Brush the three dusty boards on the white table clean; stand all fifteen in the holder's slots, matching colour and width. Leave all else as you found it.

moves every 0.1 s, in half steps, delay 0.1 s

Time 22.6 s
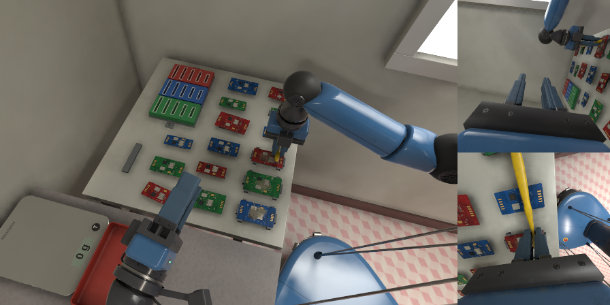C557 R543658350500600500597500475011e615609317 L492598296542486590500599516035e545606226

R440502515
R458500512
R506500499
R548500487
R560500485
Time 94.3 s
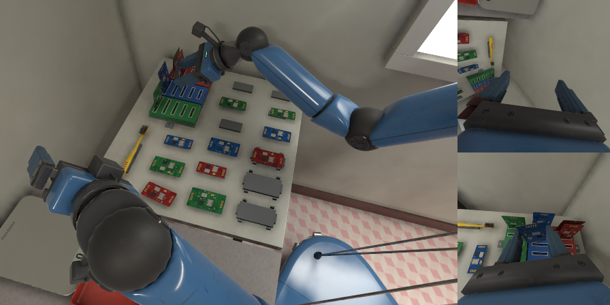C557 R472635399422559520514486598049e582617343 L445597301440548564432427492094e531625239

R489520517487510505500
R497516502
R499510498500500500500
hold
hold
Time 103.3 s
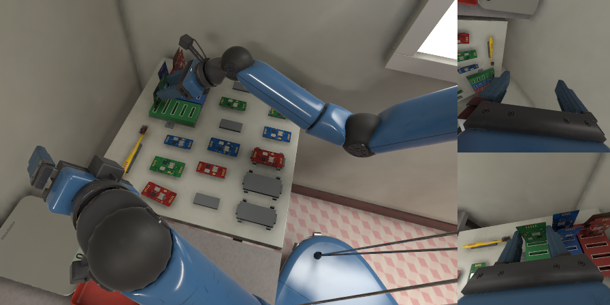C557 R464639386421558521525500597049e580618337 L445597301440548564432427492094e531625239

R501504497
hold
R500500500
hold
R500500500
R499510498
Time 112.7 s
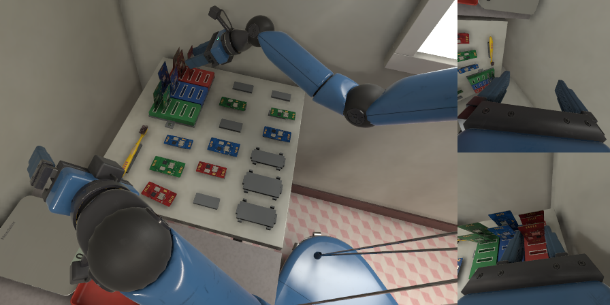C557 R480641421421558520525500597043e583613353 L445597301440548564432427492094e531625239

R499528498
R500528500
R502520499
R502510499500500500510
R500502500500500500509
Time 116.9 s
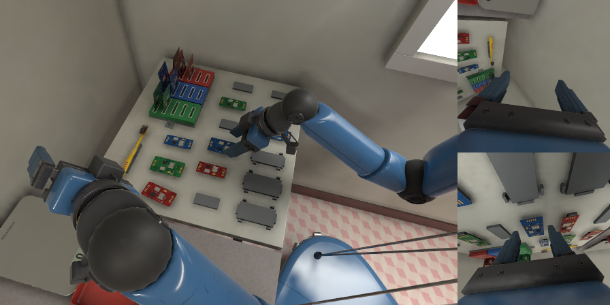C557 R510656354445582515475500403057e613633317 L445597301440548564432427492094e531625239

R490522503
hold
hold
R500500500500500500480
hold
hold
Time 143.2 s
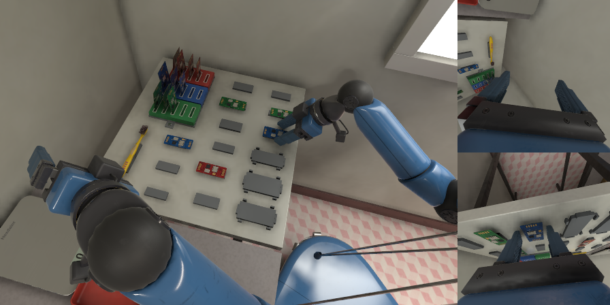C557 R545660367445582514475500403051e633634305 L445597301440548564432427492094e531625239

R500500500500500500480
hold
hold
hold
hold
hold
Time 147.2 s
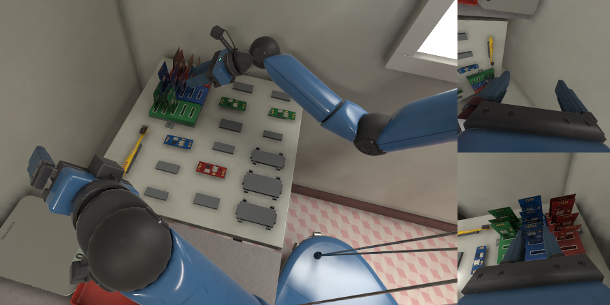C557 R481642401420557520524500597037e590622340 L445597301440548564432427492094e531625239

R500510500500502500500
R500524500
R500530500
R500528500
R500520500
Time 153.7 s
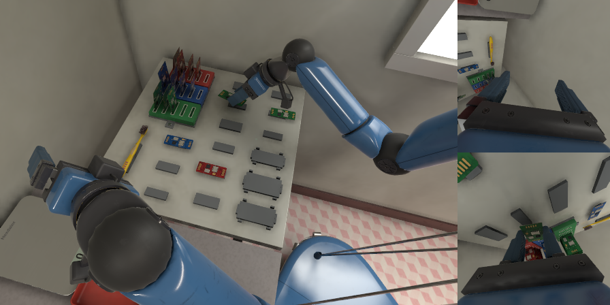C557 R512651391441579516442472423037e603629332 L445597301440548564432427492094e531625239

R477480483440578529500
R472480483436578529500
R468482484434578530500
R463482486434576530500
R459482488432574531500
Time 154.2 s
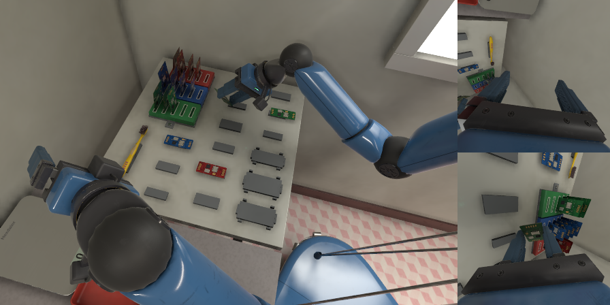C557 R505646387433572517427432499037e603630330 L445597301440548564432427492094e531625239

R455480489430572530500
R450480489428572531500
R447480491428570531500
R445480492426568532500
R439480493426564532500
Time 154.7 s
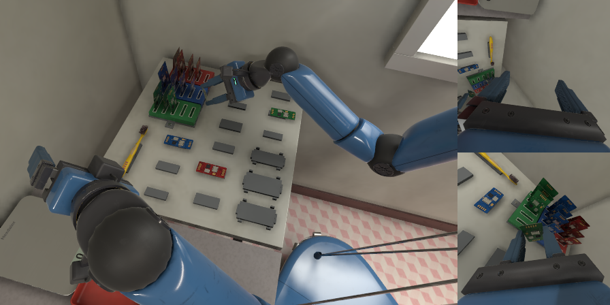C557 R491641385426564519474446580037e598628331 L445597301440548564432427492094e531625239

R439484493428560531500
R447492495439550527500
R462502498455536518500
R478512498474520510500
R493518499
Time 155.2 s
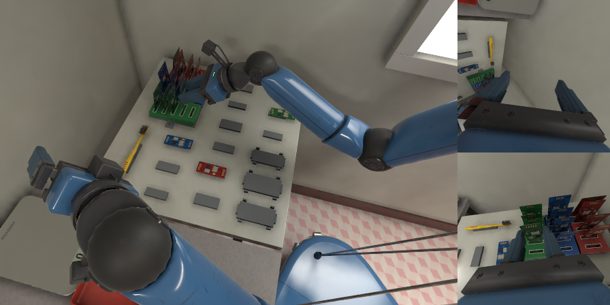C557 R477639383421558521523497597037e591625332 L445597301440548564432427492094e531625239

R500514500498502501500
hold
R500502500
hold
hold
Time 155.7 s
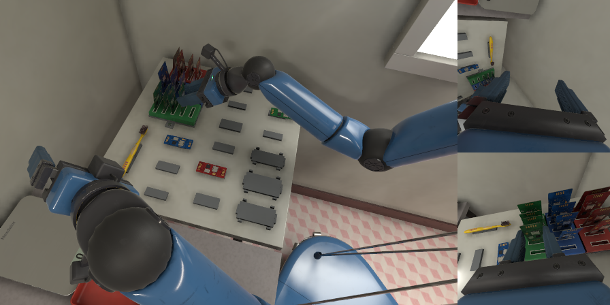C557 R477642383421558521525500597037e591625332 L445597301440548564432427492094e531625239

hold
R500510500
R500522500
R500530500
R500530500
R502520499
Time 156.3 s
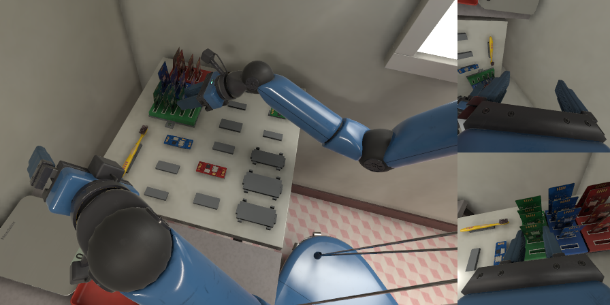C557 R476646383421557521525500597037e591625332 L445597301440548564432427492094e531625239

R502508499498498501510
R502502499498498501509
R500500500500500500500
hold
hold
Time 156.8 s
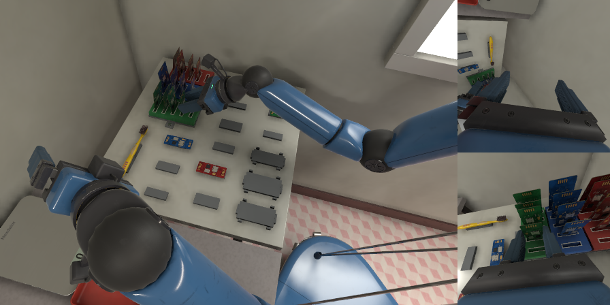C557 R477649383420557520524500597037e592626332 L445597301440548564432427492094e531625239

hold
hold
hold
hold
hold
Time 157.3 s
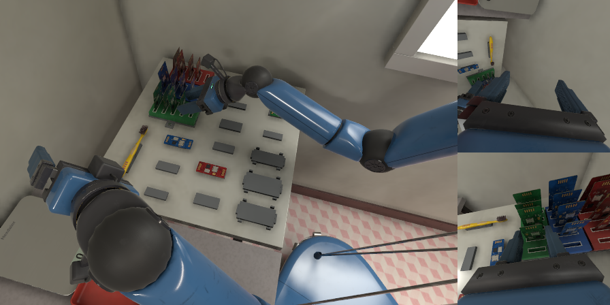C557 R476649383421557520525500597046e592626332 L445597301440548564432427492094e531625239

R518488495
R535476489502498499500
R539474483513490495500
R534482474528480489500
R525492463547464481500
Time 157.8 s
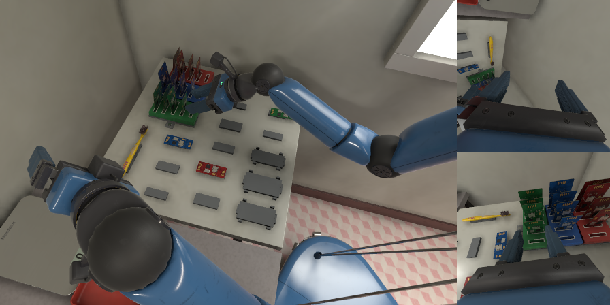C557 R483645380421558520519493598046e596628330 L445597301440548564432427492094e531625239

R521502456562450475500
R522504449570440470500
R523504446574436468500
R523504446572432469500
R524504448572430469500
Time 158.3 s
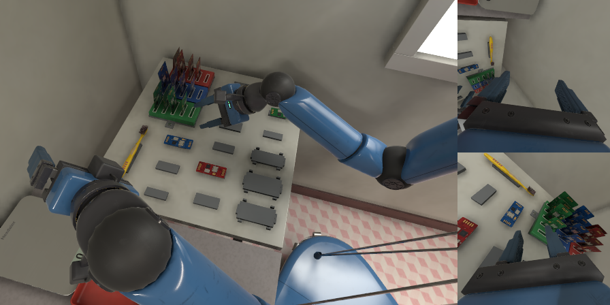C557 R490645367427566519464439570046e601630324 L445597301440548564432427492094e531625239

R523504446570428470500
R523504446569426471500
R523504446569426471500
R523506446566424470500
R523504446563422469500
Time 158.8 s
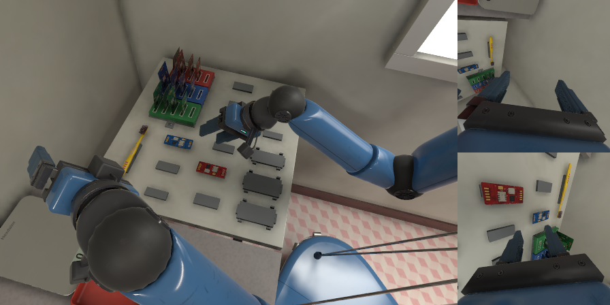C557 R496647352434573517425436482046e606632319 L445597301440548564432427492094e531625239

R525504447562422472500
R523504446561420473500
R522506449556422473500
R514510460545434477500
R506518469534450483500
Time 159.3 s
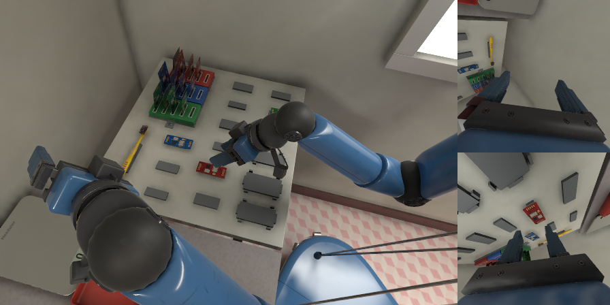C557 R503648338442580515457486411046e609633316 L445597301440548564432427492094e531625239

R500518484520470491500
R499514494509486495500
R497506499
hold
R500500500
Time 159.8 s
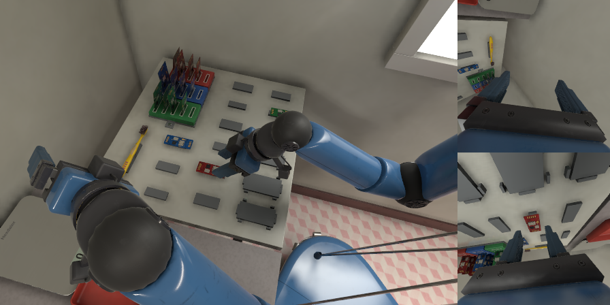C557 R503652335444582515475500403046e609633315 L445597301440548564432427492094e531625239

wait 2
R492514502
R484528504
R482534505
R484532504
R489520501
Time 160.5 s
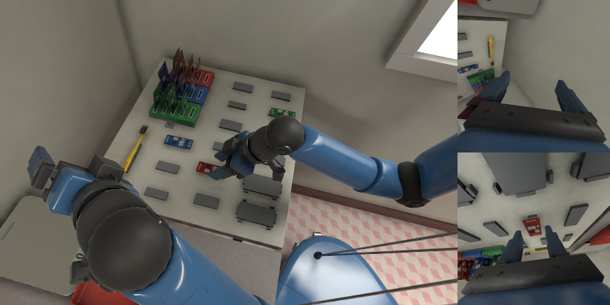C557 R500657336445582514475500403046e608633315 L445597301440548564432427492094e531625239

R496508500
hold
hold
R500498500500500500479
hold
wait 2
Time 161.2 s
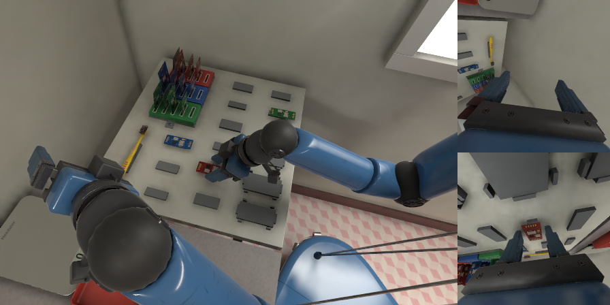C557 R498660336444582515475500403046e607633315 L445597301440548564432427492094e531625239

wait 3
R500500500500500500492
hold
hold
R501482502498502501500
R500466504497504502500
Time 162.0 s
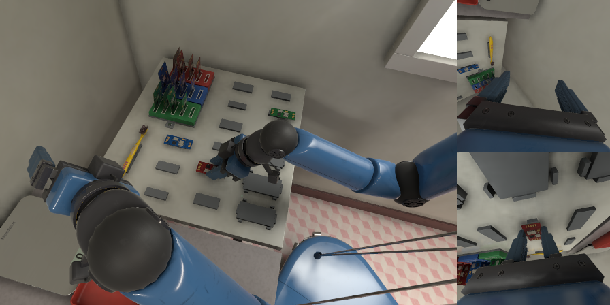C557 R498660336444582515475500403031e607632315 L445597301440548564432427492094e531625239

R498464517491516505500
R499472535480532509500
R496478559463552516500
R495482578453568522500
R494484588446576526500
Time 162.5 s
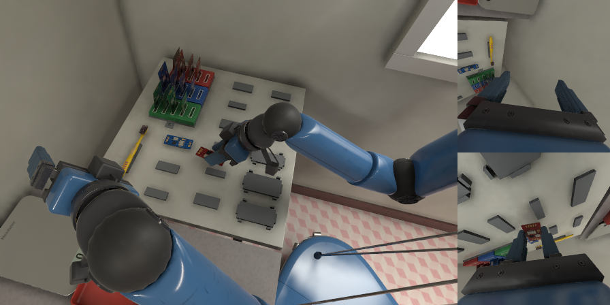C557 R498652344442580515453482414031e605632317 L445597301440548564432427492094e531625239

R493484591440578529500
R494482592439578530500
R494482592436578529500
R494482592434576530500
R494482592434574530500
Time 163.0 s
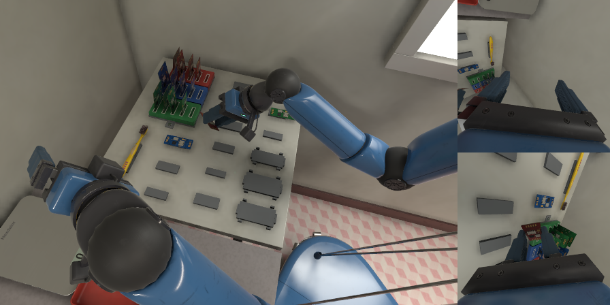C557 R496647369434573516425435489031e602630324 L445597301440548564432427492094e531625239

R494482592431572529500
R494482592430572530500
R494482592428570531500
R494482592428568531500
R496482591428564531500
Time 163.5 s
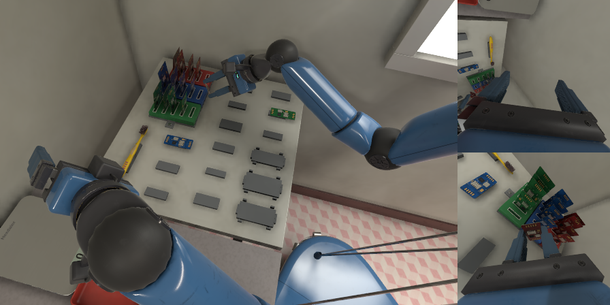C557 R494642395426565518468442575031e597626336 L445597301440548564432427492094e531625239

R496484587430560530500
R496492571440550524500
R499502551455536518500
R499512528475520512500
R499518510491508505500
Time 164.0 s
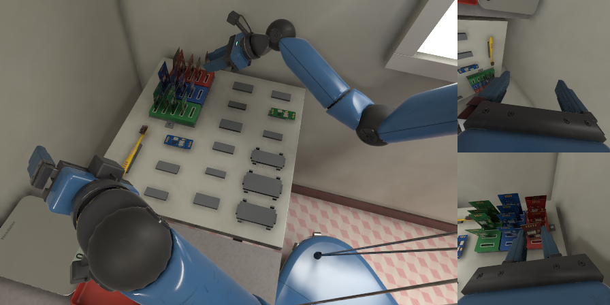C557 R492640416421558520522496598031e593621347 L445597301440548564432427492094e531625239

R500514500
R500506500
R500502500
hold
hold
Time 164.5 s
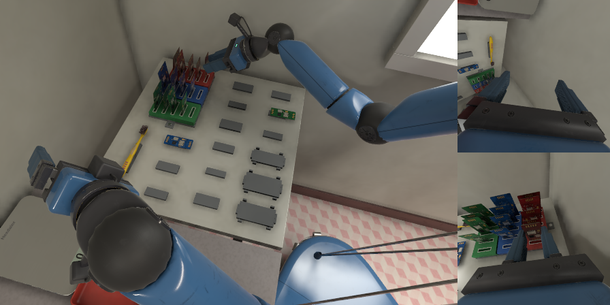C557 R492643417421557521525500597031e593621347 L445597301440548564432427492094e531625239

R502512499
R502524499499498498500
R500530500
R500528500
R500520500
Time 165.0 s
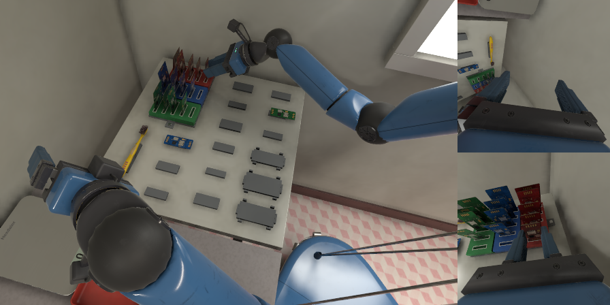C557 R492648417421558520524500597031e593621347 L445597301440548564432427492094e531625239

R500510500500500500510
R502502499500500500509
hold
hold
hold
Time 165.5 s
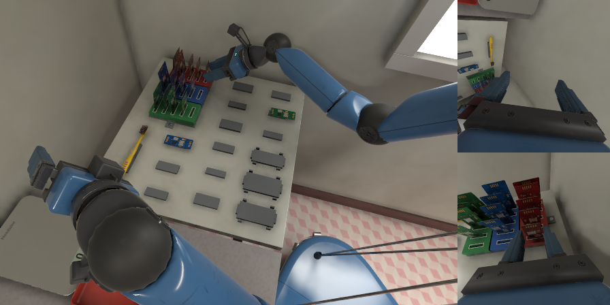C557 R492651417421558520524500597040e593621347 L445597301440548564432427492094e531625239

hold
R518486495
R533474489504498500500
R530476481513490495500
R518482471526478490500
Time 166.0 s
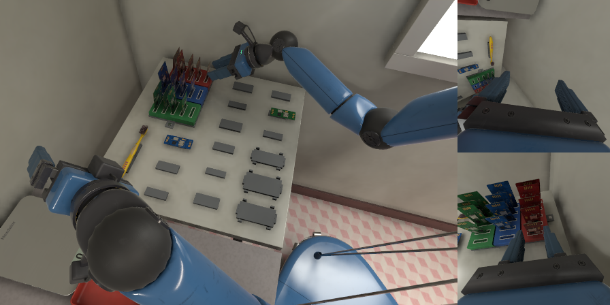C557 R497647416421558520523497597040e596623345 L445597301440548564432427492094e531625239

R501492456545462482500
R485500444562450475505
R478502436571440472500
R478502432573434471500
R480502431573432471500
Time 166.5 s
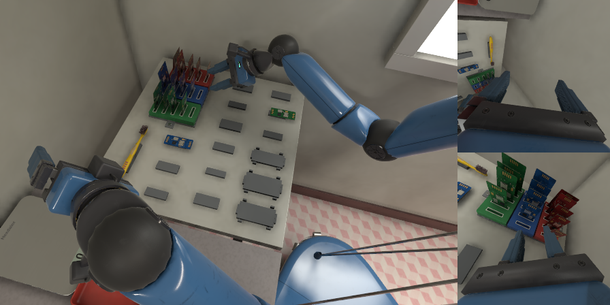C557 R495646402425564518475448582045e597625339 L445597301440548564432427492094e531625239

R478504432573430471500
R478502432570428470500
R478502432569428471500
R478502432567426472500
R478502432565422473500
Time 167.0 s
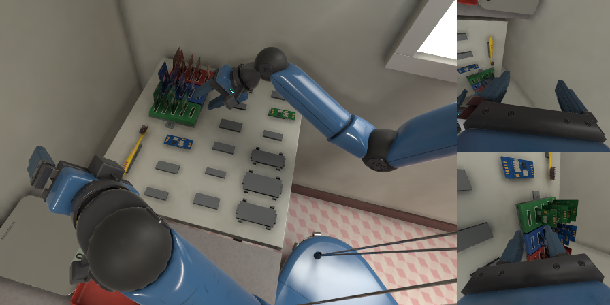C557 R489647383433572516427432501045e594626333 L445597301440548564432427492094e531625239

R479502434563422474500
R479502434562422472500
R478502432561420473500
R480504436557420475500
R482510446546432479500
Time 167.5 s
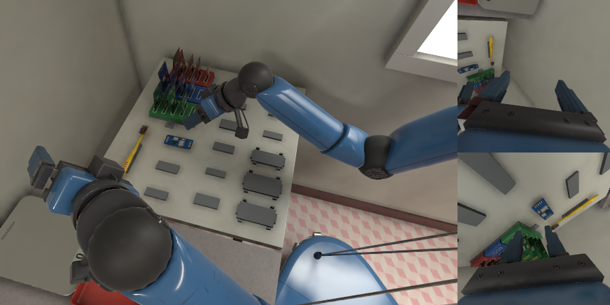C557 R483648364441579514448475418045e589625327 L445597301440548564432427492094e531625239

R480514461533448486500
R485516477520468491500
R491514491509486495500
R496508497
hold
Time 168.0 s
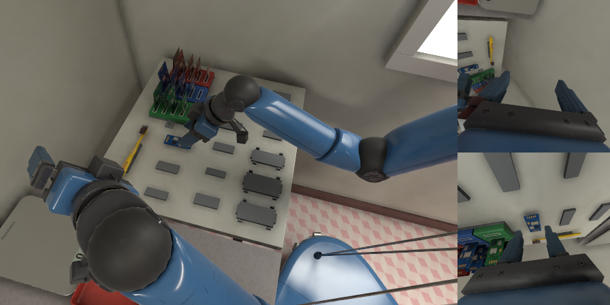C557 R480652356444582513478500402045e586624325 L445597301440548564432427492094e531625239

hold
hold
R492514502
R484528504
R482534505
R484532504
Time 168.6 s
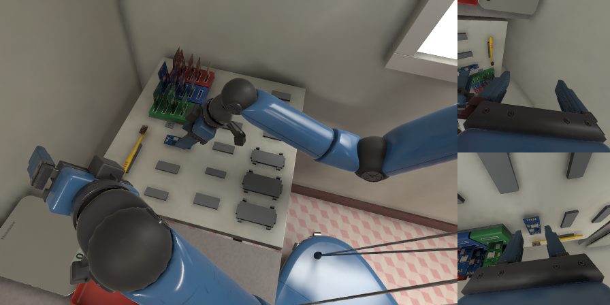C557 R478655357444582512478500403045e585624325 L445597301440548564432427492094e531625239

R490520503
R497508499
R500502500501502502500
hold
R500498500500500500500
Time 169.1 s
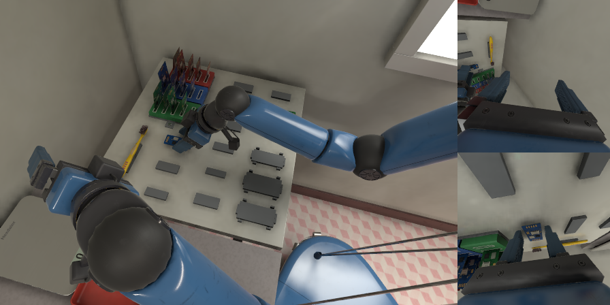C557 R475660357444582513477500403045e584623326 L445597301440548564432427492094e531625239

R500498500500500500480
hold
R502500499
hold
hold
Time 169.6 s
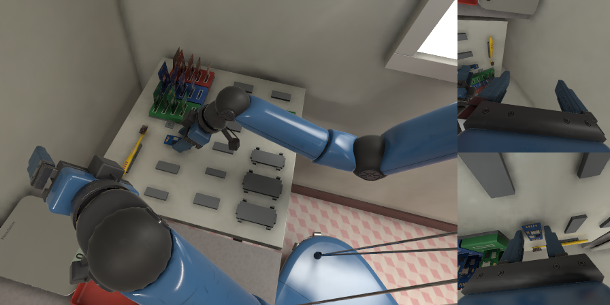C557 R475660357444582513477500403036e584623325 L445597301440548564432427492094e531625239

hold
hold
R500500500500500500492
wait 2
R501482502
R504466503498502501500
R515460506489516504500
R529462511480532509500
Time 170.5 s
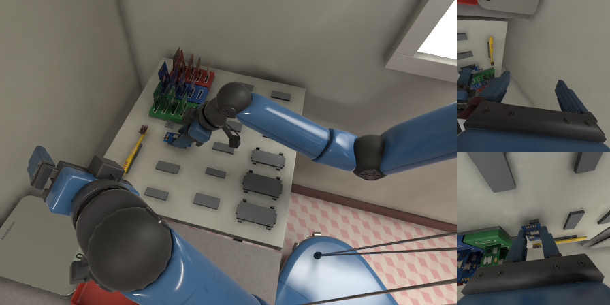C557 R476656358444582513476499403031e584623326 L445597301440548564432427492094e531625239

R543466520465552515500
R552468528453568522500
R553468534445576524500
R550470536439580527500
R543474540438580528500
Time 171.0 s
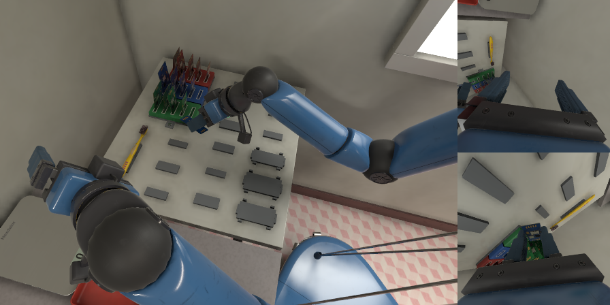C557 R488646364439577515435461435031e593627326 L445597301440548564432427492094e531625239

R535478542435578527500
R524478544433576528500
R516482546433574528500
R509484550431572529500
R501486552430572530500
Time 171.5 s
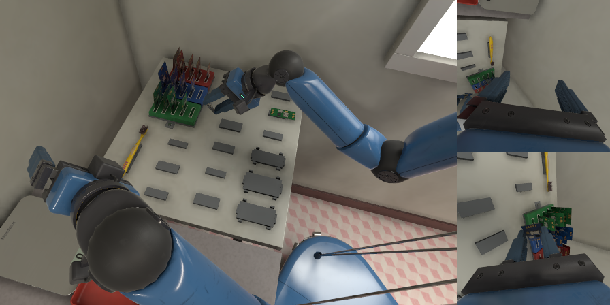C557 R496640376431570517434429525031e600629328 L445597301440548564432427492094e531625239

R491490553430570530500
R484492554428568531500
R477496557426566532500
R472498557428562531500
R472506548440550524500
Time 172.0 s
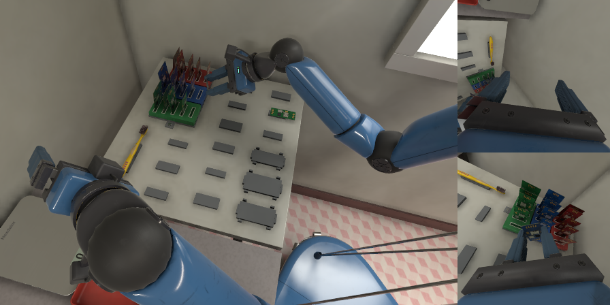C557 R493638391424562519493463592031e598627333 L445597301440548564432427492094e531625239

R477514536455536518500
R486518519475522512500
R495520507489510504500
R498514501
R500508500498500501500
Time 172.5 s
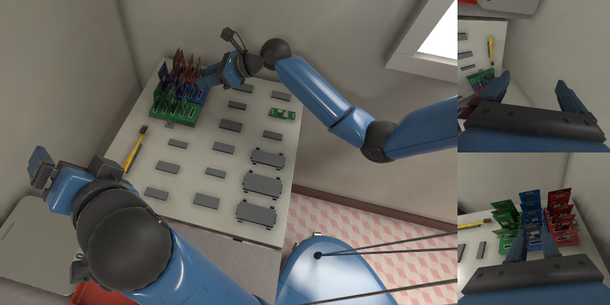C557 R488642399421558521525500597031e595625338 L445597301440548564432427492094e531625239

hold
hold
hold
hold
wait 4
R500512500
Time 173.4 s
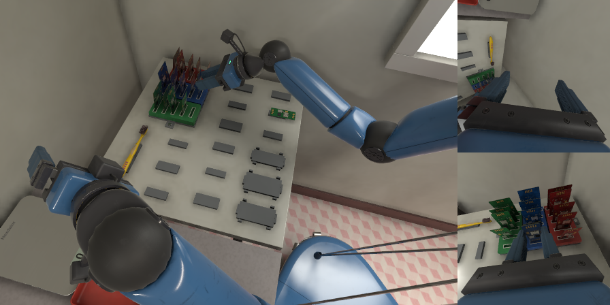C557 R488643399421557520525500597031e595625338 L445597301440548564432427492094e531625239

R498524501
R498530501
R500528500499502498500
R502520499
R502510499500500500510
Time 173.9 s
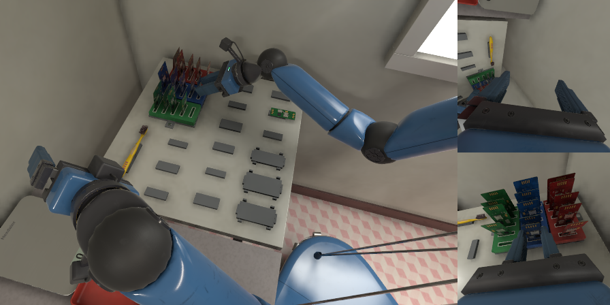C557 R487650399421558521526501597031e595625337 L445597301440548564432427492094e531625239

R500502500500500500509
R500500500500500500500
R500500500
hold
hold
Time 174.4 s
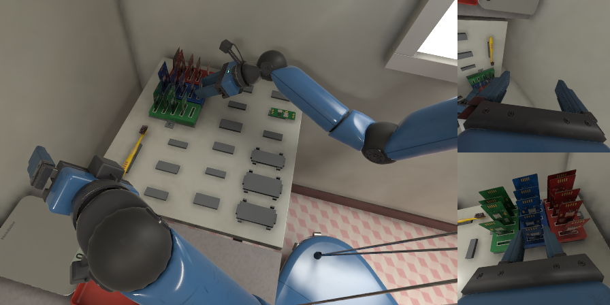C557 R487650399421558520525501597040e595625337 L445597301440548564432427492094e531625239

hold
hold
hold
R518486495
R535474489503498498500
R546474488513490495500
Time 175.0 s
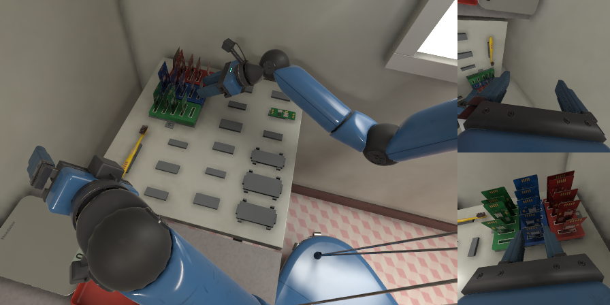C557 R490649399421558521525500597040e596626336 L445597301440548564432427492094e531625239

R550482488526478490500
R555492488545462482500
R559500488562450475505
R566504486570440470500
R570504486572434469500
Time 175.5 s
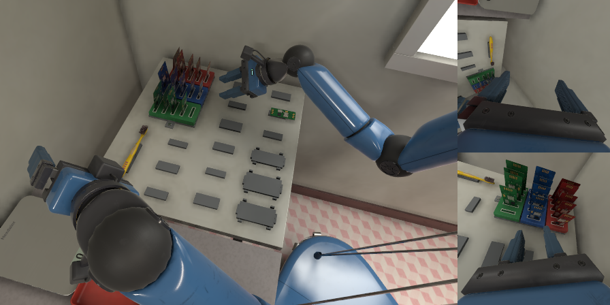C557 R505646395424562520491460591040e605630331 L445597301440548564432427492094e531625239

R569502484572432469500
R569504484572430469500
R570504486570428470500
R570504486569426471500
R570504486567424472500
